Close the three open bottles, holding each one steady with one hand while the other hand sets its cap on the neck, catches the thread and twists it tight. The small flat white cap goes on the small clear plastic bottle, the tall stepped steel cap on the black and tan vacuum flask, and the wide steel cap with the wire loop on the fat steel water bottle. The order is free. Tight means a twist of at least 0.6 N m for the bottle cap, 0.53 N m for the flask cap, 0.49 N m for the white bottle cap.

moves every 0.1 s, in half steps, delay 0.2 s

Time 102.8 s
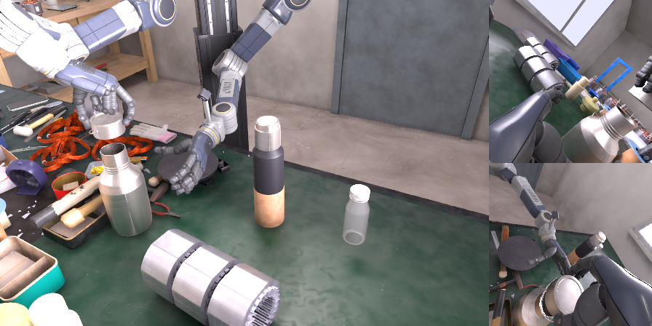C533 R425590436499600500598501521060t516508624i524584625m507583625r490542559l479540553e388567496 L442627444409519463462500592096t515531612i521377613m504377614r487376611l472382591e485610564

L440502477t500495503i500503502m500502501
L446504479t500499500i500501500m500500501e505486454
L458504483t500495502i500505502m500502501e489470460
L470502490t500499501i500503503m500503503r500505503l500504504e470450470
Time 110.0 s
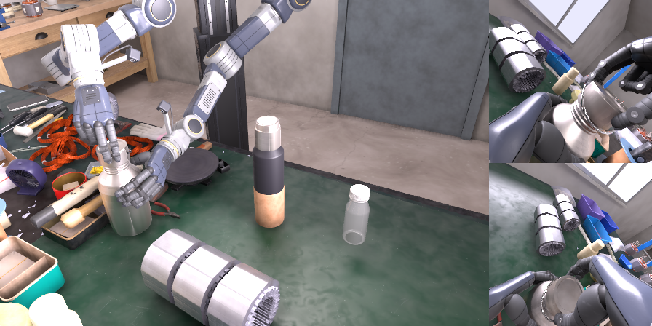C533 R424607436501600499508499400058t515509624i524582625m506583625r490543556l478542551e375586518 L422628435409519462461500592095t515508623i521397625m504399625r488398622l472395601e482600550

R500500502502602500500
R500500502502600500500t502526496m500486497e553484427
R500500502502586500500
R500500504502568500500t501521498i499491500m500489499e541484453
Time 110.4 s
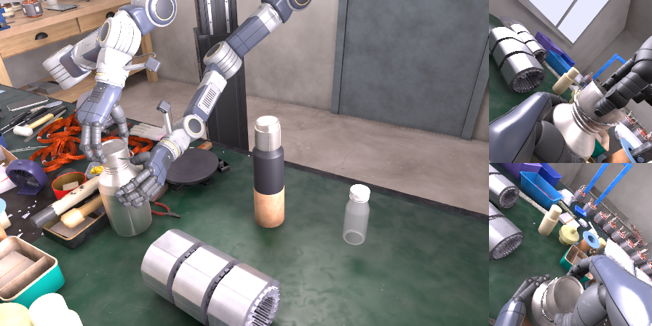C533 R423607436501600499437500422058t515509624i524582625m506582625r490543556l478542551e384583505 L422628435409519462461500592095t515508623i521397625m504399625r488398622l472395601e482600550

R502500504500538500500t500507500i500497500m500496500e518480474
R502500502500508500500t500499500i500501500m500501500e496478494
R500500502502474498500t500498500i500502500m500502500e474478516
R502500502502446498500t500497500i500503500m500503500
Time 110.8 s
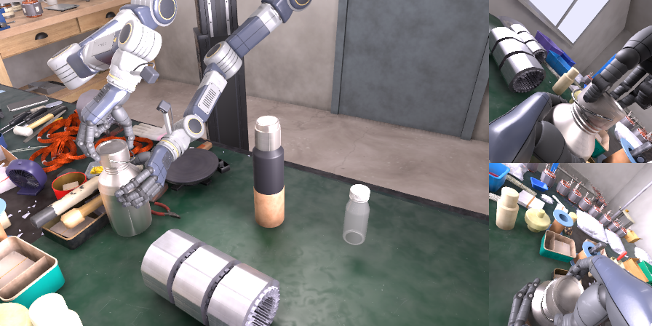C533 R423607436500600498416499445060t515508624i524583626m506583625r490543556l478542551e389581499 L422628435409519462461500592095t515508623i521397625m504399625r488398622l472395601e482600550

R502498502500422500500t499496500i500504500m500504500e447500557
R502498502498406500500t499492500i500509500m500509500r500500503l501498503
R502496502498400500500t500494500r500499504l500499503e455526573
R502496502498398500500r500498507l501498506
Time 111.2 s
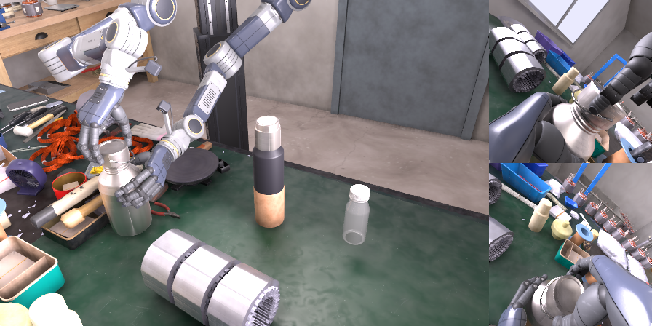C533 R423608436501600500457500410070t515503625i524588626m506588625r490543556l478542551e378579510 L422628435409519462461500592095t515508623i521397625m504399625r488398622l472395601e482600550

R502498502498400500500r500499504l500499503
R502496500498402500500t500501500r500501504l501498504
R502496500496402500500r500500502l501499503
R502498502496404498500r500500502e504500492
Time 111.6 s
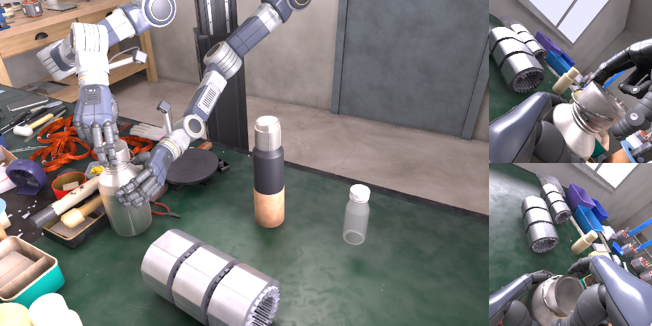C533 R424608436500600501530501405079t515499624i524593626m506593625r490541562l478539556e373583520 L422628435409519462461500592095t515508623i521397625m504399625r488398622l472395601e482600550

R502498502498404498500
R502496502498400500500r500499501l500500501
R502498502498398500500r500499501
R502498502498400500500t500502500i500498500m500497500r500499501e535456431
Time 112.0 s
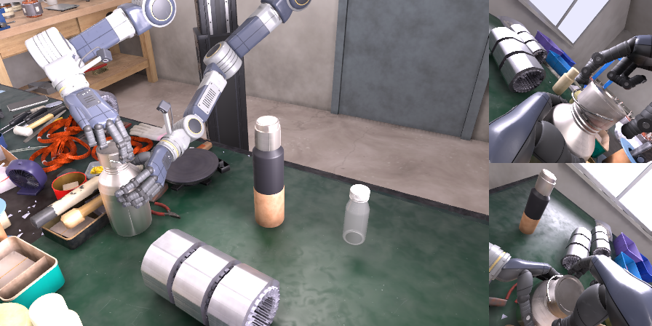C533 R424607436500600500581499442078t515500624i524593626m506593625r490541564l479539559e374582518 L422628435409519462461500592095t515508623i521397625m504399625r488398622l472395601e482600550

R502498502498412500500t500511500i500490500m500489500
R502498502498428502500t500512500i500489500m500488500r500500501
R502500502500454502500t500511500i500489500m500488500
R502498502t499498500i500488500m500488500
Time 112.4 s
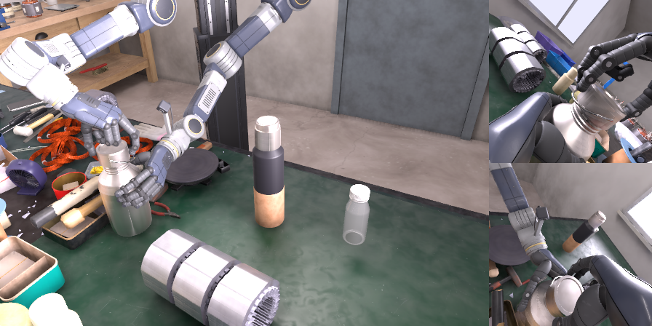C533 R424607436501600499599499514063t516507625i524585626m506585625r490540566l479539559e384574501 L422628435409519462461500592095t516508623i521397625m504399625r488398622l472395601e482600550

Rt498502500i500499500m500499500
Rt499517499i499495500m500494499r500500498l500501498
Rt500532495i499491498m500491497r500500497l501500497
R500498502500518500500t501536493i498485498m500485496l501501497e486502516
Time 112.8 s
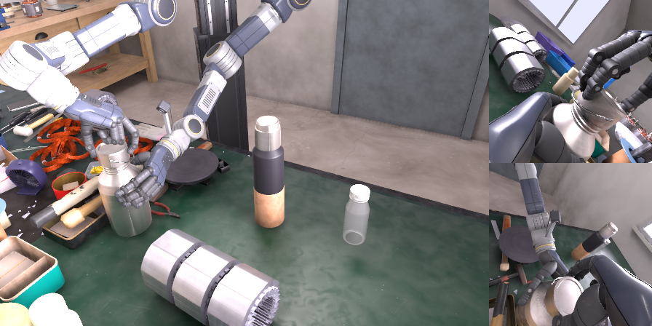C533 R424607436501600499598499522060t516507625i524582626m506582626r490540566l478539559e385573499 L422628435410519462461500592095t515508623i521397625m504399625r488398622l472395601e482600550

R502498502500542500500t501534494m500484496r500500497l501501497
R502498502500564500500t502535493i498482497m500481495r500500497
R502498500500578500500l500500498
R500498500500584500500t503535493r500500497l500500498e463522559
